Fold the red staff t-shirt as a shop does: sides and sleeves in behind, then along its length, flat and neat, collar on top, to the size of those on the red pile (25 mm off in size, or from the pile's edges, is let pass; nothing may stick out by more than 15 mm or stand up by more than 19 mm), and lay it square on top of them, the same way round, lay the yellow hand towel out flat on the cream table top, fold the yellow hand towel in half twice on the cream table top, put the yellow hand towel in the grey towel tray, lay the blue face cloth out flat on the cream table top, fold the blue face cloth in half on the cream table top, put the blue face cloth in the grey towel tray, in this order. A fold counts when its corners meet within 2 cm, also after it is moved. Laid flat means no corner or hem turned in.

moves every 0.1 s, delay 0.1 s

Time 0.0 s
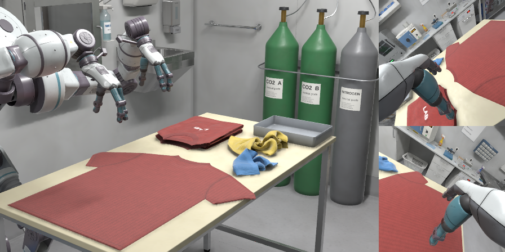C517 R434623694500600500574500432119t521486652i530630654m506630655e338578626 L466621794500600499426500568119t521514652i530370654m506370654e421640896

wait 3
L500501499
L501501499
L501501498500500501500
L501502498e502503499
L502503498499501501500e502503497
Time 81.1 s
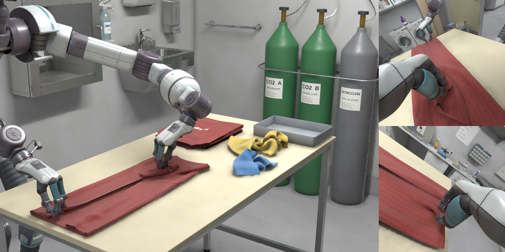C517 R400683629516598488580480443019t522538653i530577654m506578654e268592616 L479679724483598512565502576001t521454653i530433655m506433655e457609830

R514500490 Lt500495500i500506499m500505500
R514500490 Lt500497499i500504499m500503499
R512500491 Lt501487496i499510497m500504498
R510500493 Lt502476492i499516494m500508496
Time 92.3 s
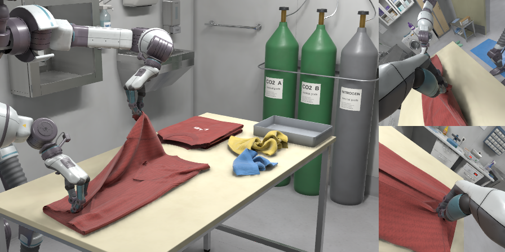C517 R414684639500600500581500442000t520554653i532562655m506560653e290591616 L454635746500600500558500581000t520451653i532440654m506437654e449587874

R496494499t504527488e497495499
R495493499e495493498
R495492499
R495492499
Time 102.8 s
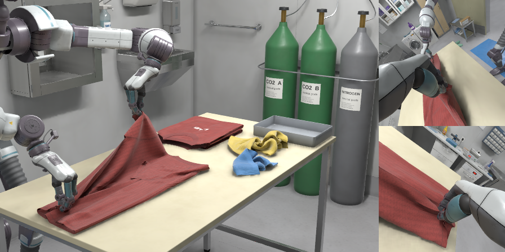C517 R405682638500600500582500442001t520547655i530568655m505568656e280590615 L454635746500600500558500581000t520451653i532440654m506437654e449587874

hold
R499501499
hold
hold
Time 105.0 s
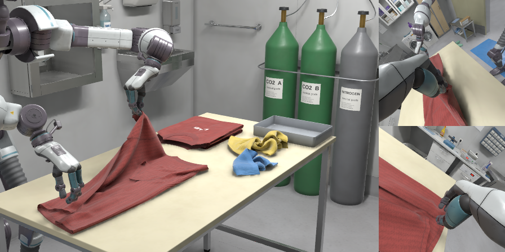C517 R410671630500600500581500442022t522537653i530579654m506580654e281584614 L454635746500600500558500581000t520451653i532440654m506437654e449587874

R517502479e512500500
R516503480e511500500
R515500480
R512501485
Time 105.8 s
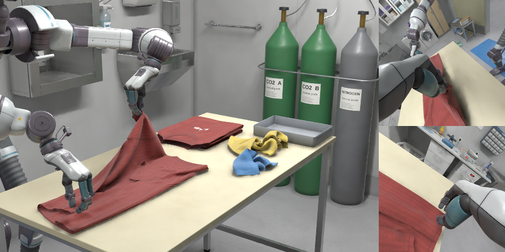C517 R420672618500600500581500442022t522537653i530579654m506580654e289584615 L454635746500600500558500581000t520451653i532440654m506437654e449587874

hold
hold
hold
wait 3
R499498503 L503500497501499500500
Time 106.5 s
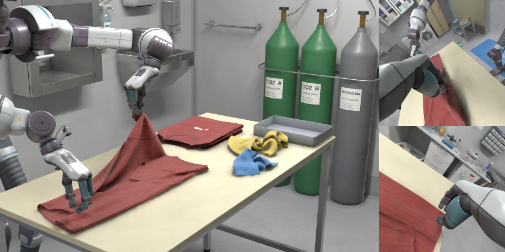C517 R420672618500600500581500442022t522537653i530579654m506580654e289584615 L454635746500600500558500581000t520451653i532440654m506437654e449587874

R497496505 L507500494501499501500
R496494506 L510500492501499501500e505498490
R494493507500499500500 L511500491501499501500
R494491509 L512500490501498501500
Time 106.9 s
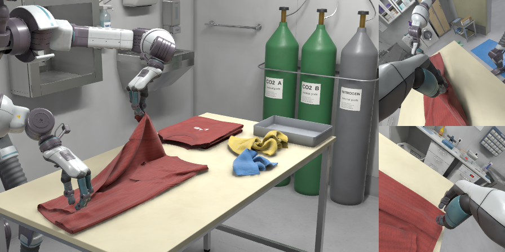C517 R419670620500600500581500442022t522537653i530579654m506580654e288584614 L457635743499600501557500582000t520451653i532440654m506437654e450587871

R493491510 L513502490501498501500
R493490511 L515502489501498501500
R493490511500499500500 L516503488501498501500
R492489512 L517505487501497501500
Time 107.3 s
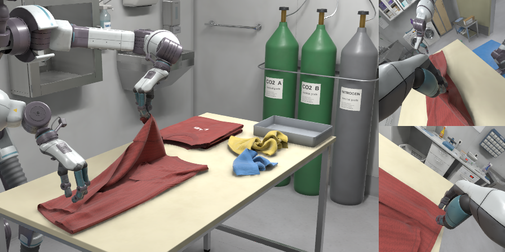C517 R416666624500600500582500443022t522537653i530579654m506580654e285582614 L463636739497600503555500584000t520451653i532440654m506437654e453588865

R491489512e493491499 L517506487502497502500
R491489513500499501500e494492499 L518507487502498502500e506501482
R491489514e494495500 L518508486502498501500
R491490514501499500500e493496500 L518510485502497501500
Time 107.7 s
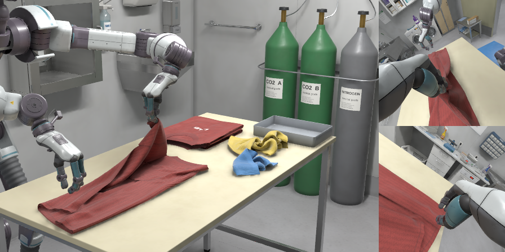C517 R412661630500600499583500444022t522537653i530579654m506580654e281580614 L470638733493600505552499585000t520451654i532440654m506437654e455590857

R490491514501499500500 L518512486501497501500
R490491515 L518513486501497501500
R491490515500499500500 L518512487502497501500
R490492515 L517516488502497502500
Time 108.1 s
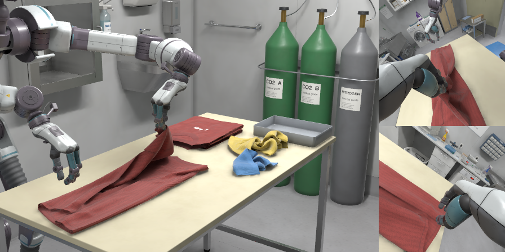C517 R408657636500600500583500445022t522537653i530579654m506580654e278578614 L478644727490599507548499588000t520451654i532440654m506437654e458592849

R490493514500499500500 L516517488502497502500
R491493514 L515518488502497501500
R491493514500499501500 L514518488502497501500e502504481
R491494514 L513519490502497501500e502504482
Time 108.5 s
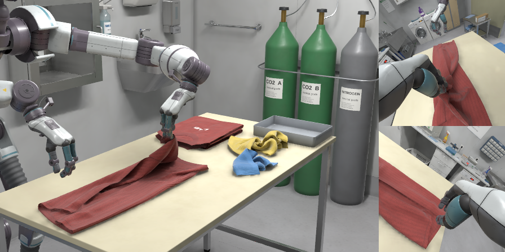C517 R403654643501600500584499446022t522537653i530579654m506580654e275578614 L485651722486599510545497589000t520451654i532440654m506437654e459595839

R491495514501499500500 L512518491502497501500e501505483
R491497514501499500500 L510520492501498501500e501507484
R491496513500499500500 L510518492501498501500
R492497512 L509519493502497501500
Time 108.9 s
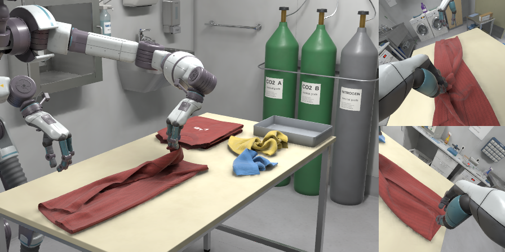C517 R399652649500600500585500447022t522537653i530579654m506580654e273577614 L490659718483598512541496591000t520451654i532440654m506437654e459598832

R492497512500499500500 L508518494
R493499511e498496500 L506518495501498501500
R493499510 L505517496502498501500
R494498509500499501500 L504515496502498500500
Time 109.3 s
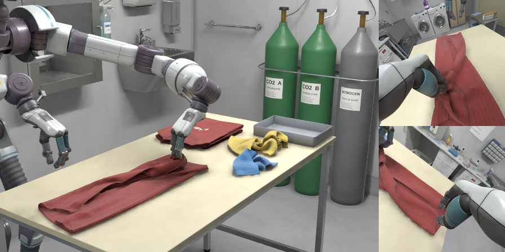C517 R396651653501600500585499448022t522537653i530579654m506580654e271577614 L493667716481597514538495592000t520451654i532440654m506437654e459601826

R494499509 L503514497501498500500
R495499507 L503512498501499501500
R496499506 L503510499
L501506499500499500500
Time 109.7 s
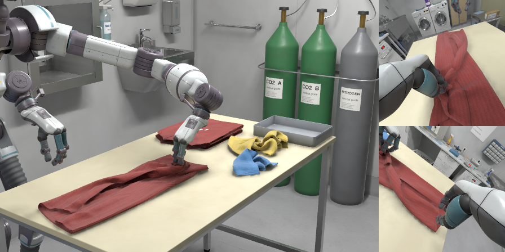C517 R393650657500600500586500449022t522537653i530579654m506580654e271576614 L494673715479597515537493593000t520451654i532440654m506437654e458604821

hold
L500499500
hold
hold
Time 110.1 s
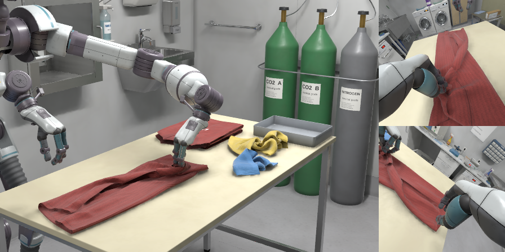C517 R393650657500600500586500449022t522537653i530579654m506580654e271576614 L495674715479597515536493593000t520451654i532440654m506437654e458605821

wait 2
R505504501t500496500i500504500m500503500
R512509502t500493500i500507500m500507500
R521515504500501499500
R528520504500503499500
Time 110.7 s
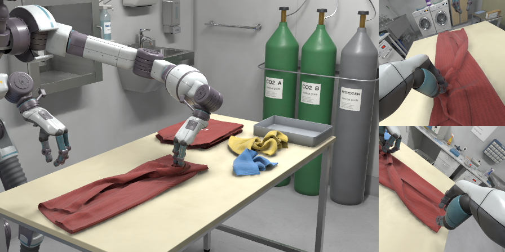C517 R397653658500600500586500449032t522532653i530584654m506585654e277579614 L494674715479597515536493593000t520451654i532440654m506437654e458605821

R533525505500503500500t500499500e541512501
R535527506500503500500e544512503
R534527506500503499500
R531527506500503499500
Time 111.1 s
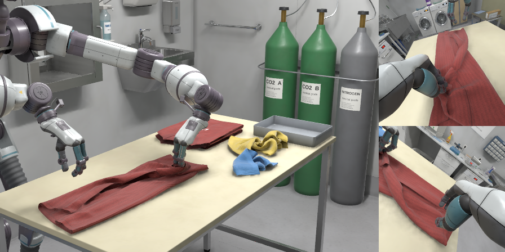C517 R409662660500600500584501445036t522530653i530586654m506587654e290582615 L495674715479597515536493593000t520451654i532440654m506437654e458605821

R524525504
R516522503500501499500
R509518502e511508503
R504515501
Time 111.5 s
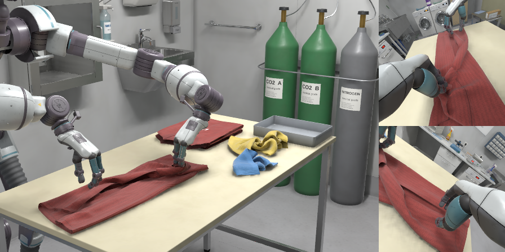C517 R420674662500600501582501442036t522530653i530586654m506587654e303590617 L495674715479597515536493593000t520451654i532440654m506437654e458605821

R502513500
R501514501
R501513501
R501511500
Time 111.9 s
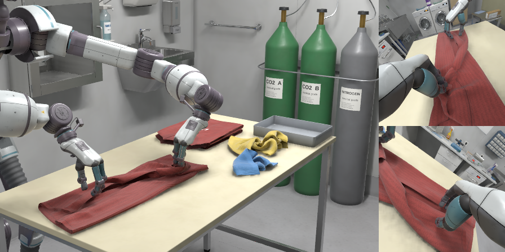C517 R421679662500600501582500442036t522530653i530586654m506587654e305593618 L495674715479597515536493593000t520451654i532440654m506437654e458605821

R501508500
R500505500
hold
hold
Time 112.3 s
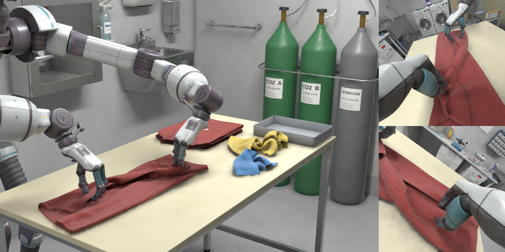C517 R422683663501600501582500442036t522530653i530586654m506587654e305595618 L495674715479597515536493593000t520451654i532440654m506437654e458605821

hold
Rt500502500m500499500
Rt500505500i500496500m500496500
hold
Rt500504500i500496500m500496500
Rt500503500i500496500m500496500
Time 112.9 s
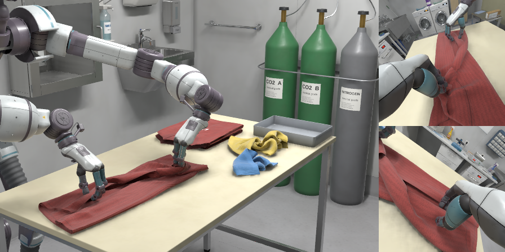C517 R422683663501600501582500442029t522534653i530583654m506584654e305595618 L495674715479597515536493593000t520451654i532440654m506437654e458605821

Rt500503500i500496500m500496500
Rt500503500i500496500m500496500
Rt500504500i500496500m500496500
Ri500496500m500496500
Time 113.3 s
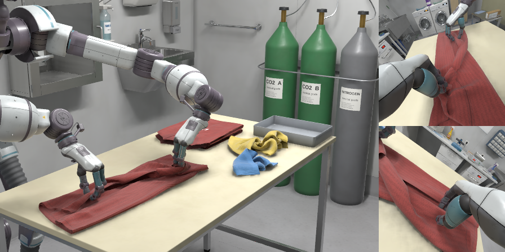C517 R422683663501600501582500442021t522537653i530578654m506579654e305595618 L495674715479597515536493593000t520451654i532440654m506437654e458605821

Rt499504500i500496500m500496500
Rt499504500i500496500m500496500
Rt500504500i500496500m500496500
Rt500504500i500496500m500496500
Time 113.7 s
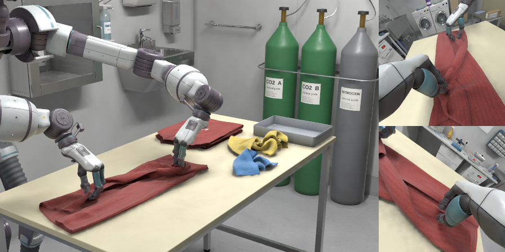C517 R422683663501600501582500442012t521541653i530574654m506574654e305595618 L495674715479597515536493593000t520451654i532440654m506437654e458605821

Rt500505500i500495500m500496500
Rt500505500i500495500m500496500
Rt500505500i500495500m500495500
Rt500505500i500494500m500495500
